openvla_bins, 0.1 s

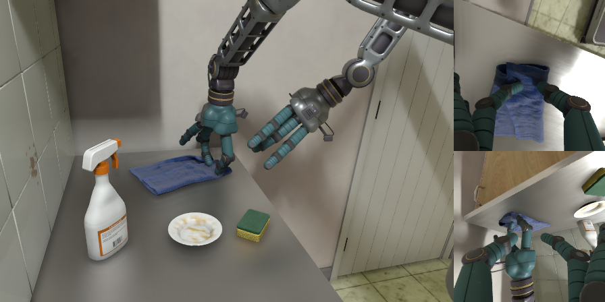R 111 -28 1074, -76 56 32, -19 28 -94, 58, tips 0 -44 232, 37 164 207, 0 42 235, -37 164 206. L -47 44 1203, -11 88 47, 58 44 -69, 34, tips 0 35 233, 37 -164 207, 0 -28 234, -37 -164 207. Camera 553, 5 -92 -39

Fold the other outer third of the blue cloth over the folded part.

128 128 128 128 128 128 73 128 128 128 128 128 128 128 128 128 128 128 128 129 130 128 126 128 127 46 128 128 128 128 128 128 128 128 128 128 128 128
